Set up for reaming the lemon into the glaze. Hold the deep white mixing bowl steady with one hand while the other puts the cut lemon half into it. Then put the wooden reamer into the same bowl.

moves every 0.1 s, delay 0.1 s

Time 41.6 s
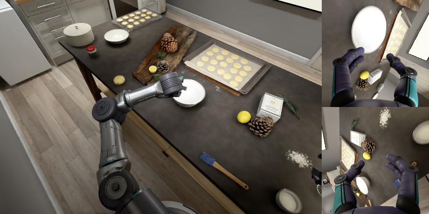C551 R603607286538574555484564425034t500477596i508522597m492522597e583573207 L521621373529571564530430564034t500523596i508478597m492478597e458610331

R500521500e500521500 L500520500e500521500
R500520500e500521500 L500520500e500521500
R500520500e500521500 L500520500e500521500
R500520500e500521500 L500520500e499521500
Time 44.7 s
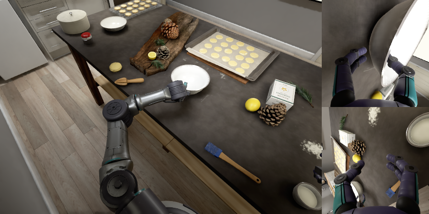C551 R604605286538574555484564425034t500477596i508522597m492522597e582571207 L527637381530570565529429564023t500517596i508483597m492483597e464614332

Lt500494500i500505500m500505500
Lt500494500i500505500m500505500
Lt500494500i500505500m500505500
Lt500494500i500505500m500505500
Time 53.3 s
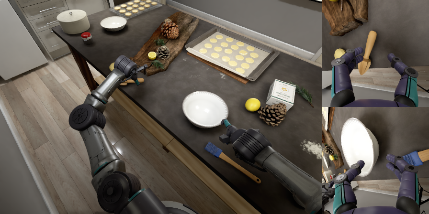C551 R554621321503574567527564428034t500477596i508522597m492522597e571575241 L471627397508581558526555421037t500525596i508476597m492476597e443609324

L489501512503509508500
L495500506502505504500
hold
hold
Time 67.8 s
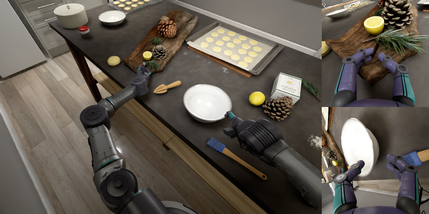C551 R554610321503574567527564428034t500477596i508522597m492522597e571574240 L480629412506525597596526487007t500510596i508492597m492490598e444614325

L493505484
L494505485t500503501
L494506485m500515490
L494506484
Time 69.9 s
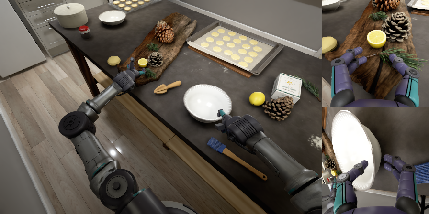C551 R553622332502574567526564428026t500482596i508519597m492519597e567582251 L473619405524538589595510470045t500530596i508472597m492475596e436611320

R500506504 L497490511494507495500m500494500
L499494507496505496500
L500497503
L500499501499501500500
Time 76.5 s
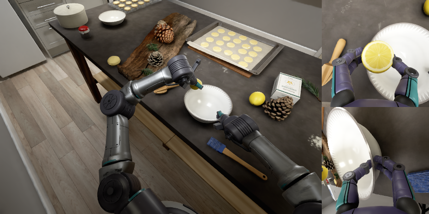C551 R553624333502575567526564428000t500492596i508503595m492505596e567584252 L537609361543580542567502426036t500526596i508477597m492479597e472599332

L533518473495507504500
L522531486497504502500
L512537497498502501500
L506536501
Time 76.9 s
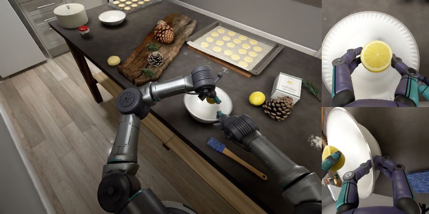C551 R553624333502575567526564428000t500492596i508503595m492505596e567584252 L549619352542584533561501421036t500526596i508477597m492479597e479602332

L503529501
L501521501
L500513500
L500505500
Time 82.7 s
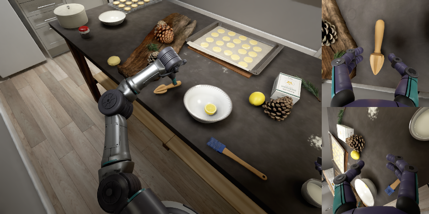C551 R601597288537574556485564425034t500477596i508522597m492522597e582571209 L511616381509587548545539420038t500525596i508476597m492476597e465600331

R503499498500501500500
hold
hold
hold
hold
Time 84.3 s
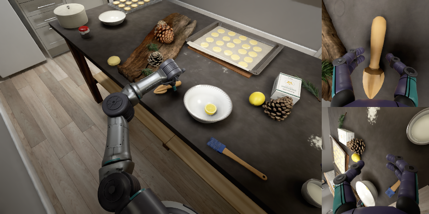C551 R602596287538574555484564425034t500477596i508522597m492522597e582571208 L512633387507587548547539421032t500522596i508478597m492478597e466606332

L500506503
L500502501
Lt500501500
Lt500501500
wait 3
Lt500502500
L500500501
hold
hold
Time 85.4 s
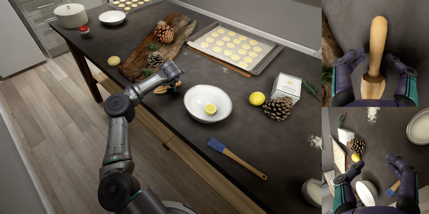C551 R602596287538574555484564425034t500477596i508522597m492522597e583571208 L512634388508587548547539421032t500522596i508478597m492478597e467606333

hold
Lt500497501i500503500m500504500
Lt500496501i500505500m500505500
Lt500495500i500505500m500505500
Lt500495500i500505500m500506500
Lt500494500i500505500m500506500
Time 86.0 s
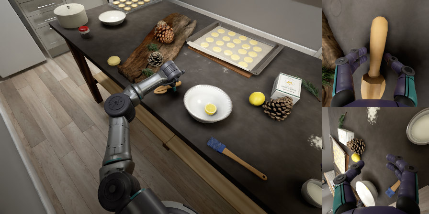C551 R602596287538574555484564425034t500477596i508522597m492522597e583571208 L512634388508587548547539421022t500517596i508483597m492484597e467606333

Lt500495500i500505500m500506500
Lt500495500i500505500m500506500
Lt500499500i500501500m500506500
Lt500492497i500505498m500506498
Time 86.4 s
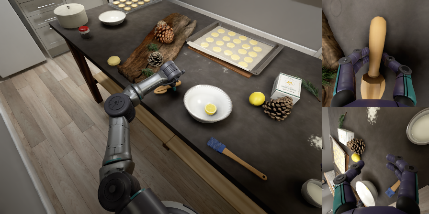C551 R602596287538574555484564425034t500477596i508522597m492522597e583571208 L512634388508587548547539421015t500514597i508486597m492488598e467606333

Lt500485493i500510496m500510495
Lt500479489i500515494m500514492
Lm500514493
Li500515494m500514493
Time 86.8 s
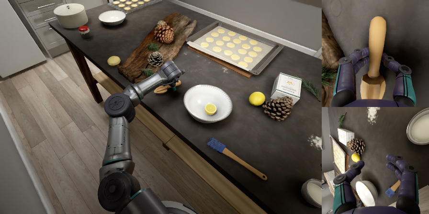C551 R602596287538574555484564425034t500477596i508522597m492522597e582571208 L512634388508587548547539421012t500512596i508487596m492489597e467606333

hold
Lt500482491
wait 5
L501494500
L502483500
L506472502
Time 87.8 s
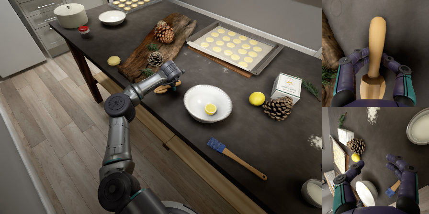C551 R602596287538574555484564425034t500477596i508522597m492522597e583571208 L513633389508587548547539421012t500512596i508487596m492489597e468605333

L510465506
R500500500 L516462503501499497500
L522462494501498492500
L528468484502497486500
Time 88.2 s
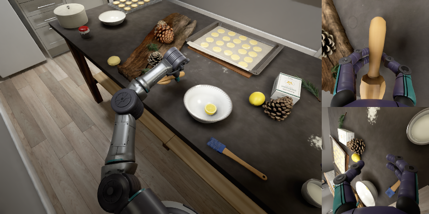C551 R602596287538574555484564425034t500477596i508522597m492522597e582571208 L518618389510587549549538422012t500512596i508487596m492489597e477598331

L533476473503496481500e496500500
L536482466504495477500
L536485463504495475500
L535487463504495475500
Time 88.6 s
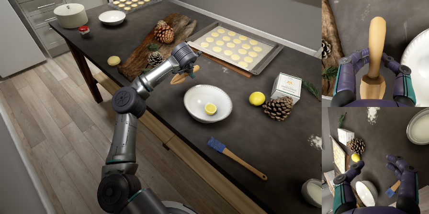C551 R602596287538574555484564425034t500477596i508522597m492522597e582571208 L533608378531578554563525427012t500512596i508487596m492489597e474598332

L534488465503495476500
L528490472502496480500
L520493480502498485500
L512496488501499491500
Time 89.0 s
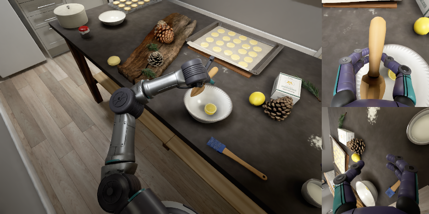C551 R602596287538574555484564425034t500477596i508522597m492522597e582571208 L546603364551563559573506432012t500512596i508487596m492489597e474599332

hold
L501500498
hold
hold
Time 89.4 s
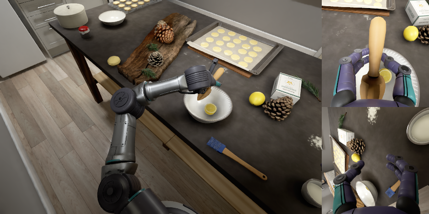C551 R602596287538574555484564425034t500477596i508522597m492522597e582571208 L548602362554559560573502432012t500512596i508487596m492489597e474599332

L499509500
L499520500
L500529500
L500533500
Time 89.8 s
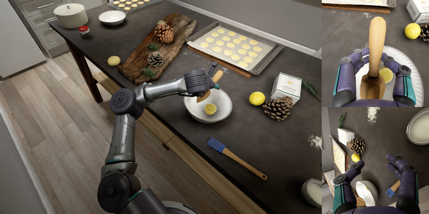C551 R602596287538574555484564425034t500477596i508522597m492522597e582571208 L548608362553560560573503432012t500512596i508487596m492489597e473602333

L500529500
L500522500
L500517500
L500513499e500510501
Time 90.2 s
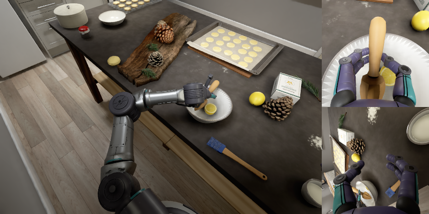C551 R602596287538574555484564425034t500477596i508522597m492522597e582571208 L548620362553560560573503432012t500512596i508487596m492489597e471606333

L499507499e501508501
Le500501500
hold
L500499500
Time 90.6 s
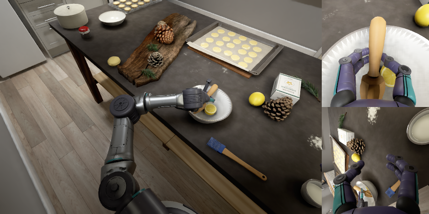C551 R602597287538574555484564425034t500477596i508522597m492522597e582571208 L548623362553560560573503432012t500512596i508487596m492489597e471608333

Lt500486494i500512496m500511496
Lt500495499i500504499m500504499
Lt500501500i500499500m500499500
hold
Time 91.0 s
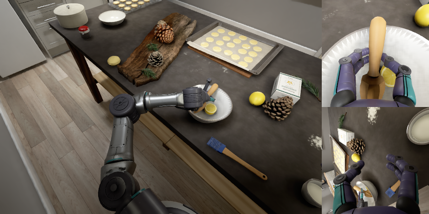C551 R602596287538574555484564425034t500477596i508522597m492522597e582571208 L548622362553560560573503432014t500513596i508487597m492489597e471608333

Li500499500
Lt500500499i500499500m500500499
Lt500503500i500497500m500497500
Lt500507500i500494500m500492500
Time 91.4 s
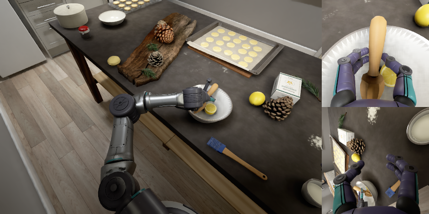C551 R602596287538574555484564425034t500477596i508522597m492522597e582571208 L548622362553560560573503432017t500514596i508485597m492487597e471608333

Lt500510500i500492500m500489500
Lt500507500i500494500m500492500
hold
hold
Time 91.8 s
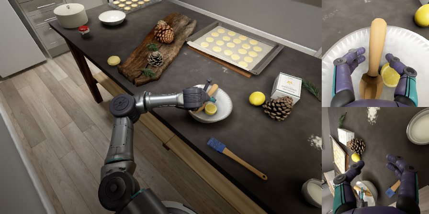C551 R602596287538574555484564425034t500477596i508522597m492522597e582571208 L548622362553560560573503432034t500523596i508478597m492477597e471608333

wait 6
L500498500
L498490498
L495479495
L494470492
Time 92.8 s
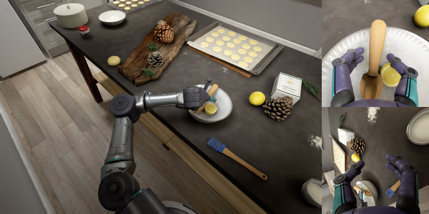C551 R602596287538574555484564425034t500477596i508522597m492522597e582571208 L547619362553560560573503432035t500524596i508477597m492477597e470606333

L493466491500499499500
L493467490497495496500
L492473488492490492500
L491485485488485489500
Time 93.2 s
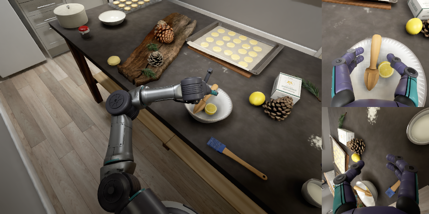C551 R602596287538574555484564425034t500477596i508522597m492522597e582571208 L545606358553559561577497436035t500524596i508477597m492477597e470600332

L490497483486482487500
L489503482486481485500
L489504482486481485500e496506501
L489504482485481485500
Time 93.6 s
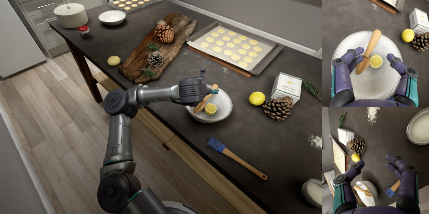C551 R602596287538574555484564425034t500477596i508522597m492522597e582571208 L540604350549562562587470461035t500524596i508477597m492477597e469601332

L489504482485481485500
L489504481485481485500
L489504481485481485500
L489504482485481485500
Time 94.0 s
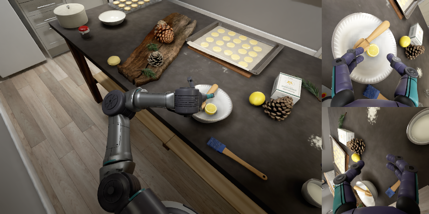C551 R602596287538574555484564425034t500477596i508522597m492522597e582571208 L535606342546565561584446495035t500524596i508477597m492477597e467601332

L489504482485481485500
L489504482485481485500
L490503482485481485500
L490503483486482486500e495495498
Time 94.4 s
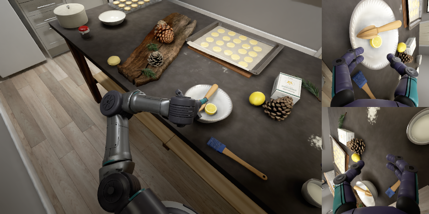C551 R602596287538574555484564425034t500477596i508522597m492522597e582571208 L530608335544568559566432530035t500524596i508477597m492477597e466601332

L491503485487484487500
L493503489490488490500
L495502492494492494500
L498501496497496497500
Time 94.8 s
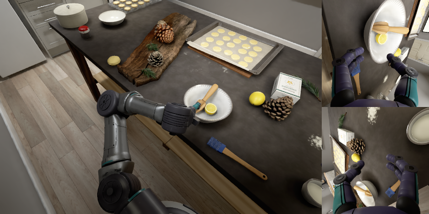C551 R602596287538574555484564425034t500477596i508522597m492522597e582571208 L527609329543570556546429553035t500524596i508477597m492477597e464600331

hold
hold
L503507504t500499500i500502500m500502500
L506516508t500495499i500504499m500504499
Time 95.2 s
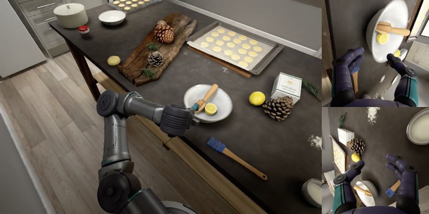C551 R602596287538574555484564425034t500477596i508522597m492522597e582571208 L527610329543571556544429556035t500524596i508477597m492477597e464600331

L509523512t500499500i500501500m500501500
L511526514t500495499i500504499m500504499
L510523513t500501500i500499500m500499500
L508518510
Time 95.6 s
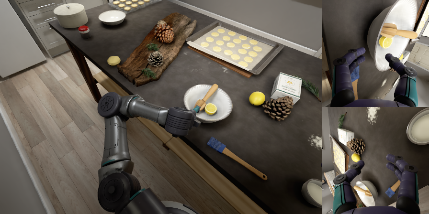C551 R602596287538574555484564425034t500477596i508522597m492522597e582571208 L531620334543571556544429556028t500520595i508480596m492480596e464605332

L506514508t500502501i500498501
L505511507
L503506504
hold
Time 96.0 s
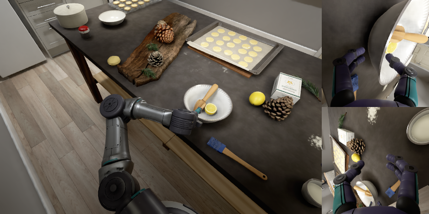C551 R602596287538574555484564425034t500477596i508522597m492522597e582571208 L533626337543571556544429556032t500522596i508478597m492478596e464607332

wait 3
Lt500496500i500504500m500503500
Lt500495500i500505500m500505500
Lt500495500i500505500
Lt500495500i500505500m500504500
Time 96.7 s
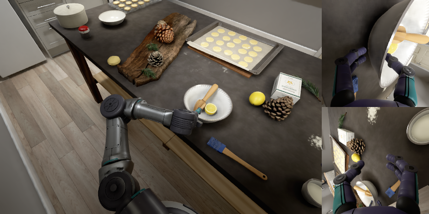C551 R602596287538574555484564425034t500477596i508522597m492522597e582571208 L534626337543571556544429556024t500518596i508482597m492482596e464607332

Lt500495500i500505500m500504500
Lt500495500i500505500m500504500
Lt500495500i500505500m500504500
Lt500495500i500506500m500504500
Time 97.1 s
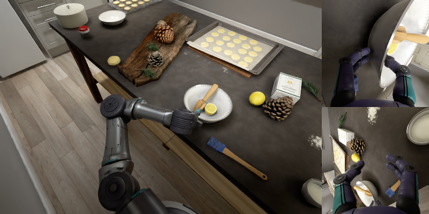C551 R602596287538574555484564425034t500477596i508522597m492522597e582571208 L534626337543571556544429556013t500512596i508488597m492486596e464607332

Lt500495500i500506500m500504500
Lt500495500i500506500m500504501
Lt500495500i500501499m500504500
Lt500498500i500500499m500505500
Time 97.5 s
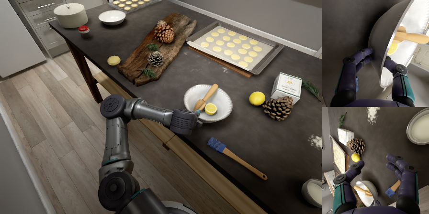C551 R602596287538574555484564425034t500477596i508522597m492522597e582571208 L534626337543571556544429556005t500507597i508490598m492491597e464607332

Lt500500499m500506500
Lt500497499i500503499m500501500
Lt500485492i500513495m500510495
Lt500475482i500522489m500519488
Lt500471474i500526484m500525483
hold
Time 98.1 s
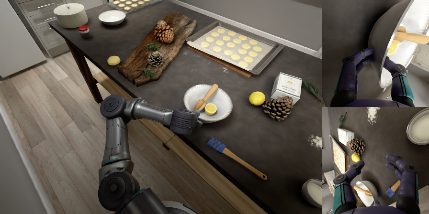C551 R602596287538574555484564425034t500477596i508522597m492522597e582571208 L534626337543571556544430556001t500504595i508491597m492493597e464607332

Lt500472475
Lt500473476m500525483
hold
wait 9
L499494502
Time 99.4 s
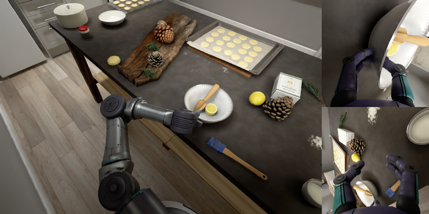C551 R602596287538574555484564425034t500477596i508522597m492522597e582571208 L534626337543571555544430556001t500504595i508492597m492492597e464607332

L499486507501499499500
L497482518501498499500t500473477m500526482
L494484530501497499500
L491488539501497499500
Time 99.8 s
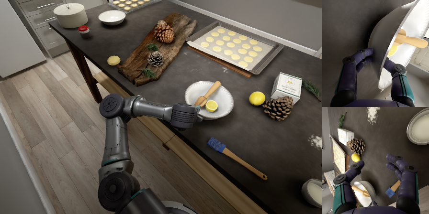C551 R602596287538574555484564425034t500477596i508522597m492522597e582571208 L533621343542572556543430557001t500504595i508492597m492492597e463606332

L491493544501497499500
L491496545501496499500
L491498545502496500500
L491500543502497500500
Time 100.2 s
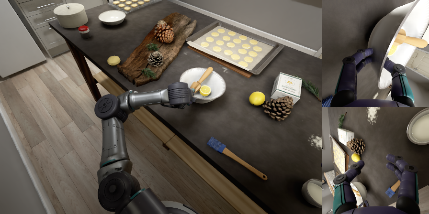C551 R602596287538574555484564425034t500477596i508522597m492522597e582571208 L529619362539572558540431560001t500504595i508492597m492492597e460606331

L492502539501497499500
L494505533501497499500
L495510525502498499500
L496512517502499499500
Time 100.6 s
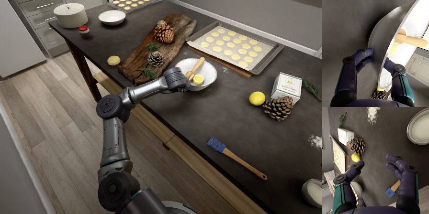C551 R602596287538574555484564425034t500477596i508522597m492522597e582571208 L526621378536572559538431561001t500504595i508492597m492492597e462607332

L498511510501499499500
L500506504
L500502501
L499500500502500499500
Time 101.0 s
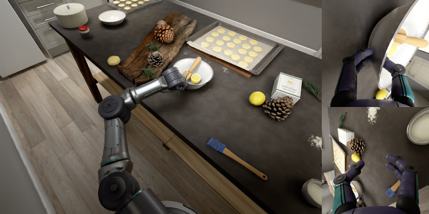C551 R602596287538574555484564425034t500477596i508522597m492522597e582571208 L526626382536572560537430562001t500504595i508492597m492492596e462608332

hold
L500499499
hold
L500500500t500485491i500514494m500515493
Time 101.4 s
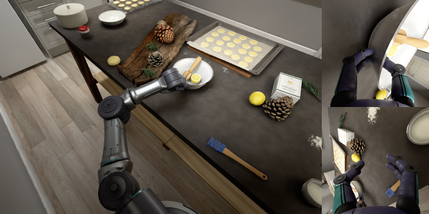C551 R602596287538574555484564425034t500477596i508522597m492522597e582571208 L526626382536571560537430561001t500504595i508492597m492492596e462608332

Lt500501500i500501500m500501500
Li500499500m500499500
L500500500500500500500
Lt500499499i500499500m500498500
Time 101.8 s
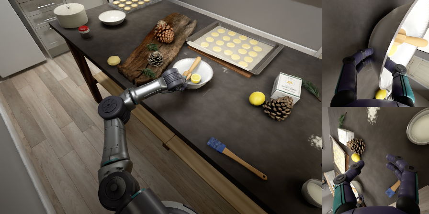C551 R602596287538574555484564425034t500477596i508522597m492522597e582571208 L526626382536571561537430561004t500507596i508491597m492491596e462608332

Lt500500499i500498500m500498500
Lt500504499i500494500m500494500
Lt500511500i500491500m500492500
Lt500514500i500491500m500490500
Lt500509500i500494500m500494500
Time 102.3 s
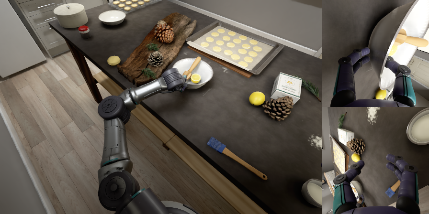C551 R602596287538574555484564425034t500477596i508522597m492522597e582571208 L526626382536571561537430561021t500516596i508483597m492484596e462608332

Lt500504500i500498500
hold
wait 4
L498494496
L494485490
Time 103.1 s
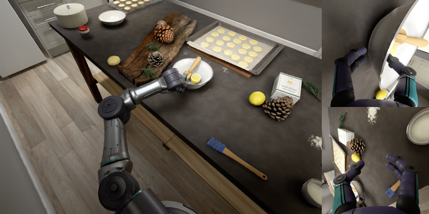C551 R602596287538574555484564425034t500477596i508522597m492522597e582571208 L526626382536571561537430561027t500520596i508481597m492481596e462608332

L490475482
L486467476
L477469479503503505500
L467480487506509513500
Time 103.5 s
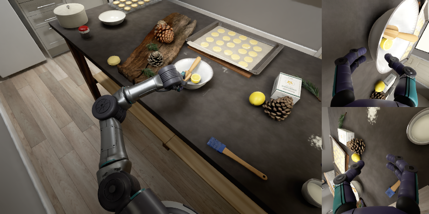C551 R602596287538574555484564425034t500477596i508522597m492522597e582571208 L520615374536571561537429560027t500520596i508481597m492481596e456605330

L460492495509513520500
L458500501510515522500
L458504504511516523500
L458505504511516523500
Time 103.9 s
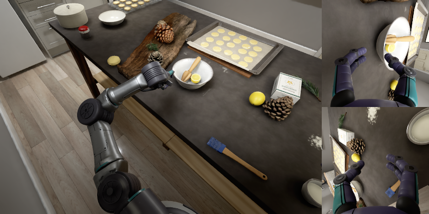C551 R602596287538574555484564425034t500477596i508522597m492522597e582571208 L503612373528571564566437541027t500520596i508481597m492481596e444607325

L458506505511515523500
L459510507511515523500
L461514510511516523500
L462517513510516523500
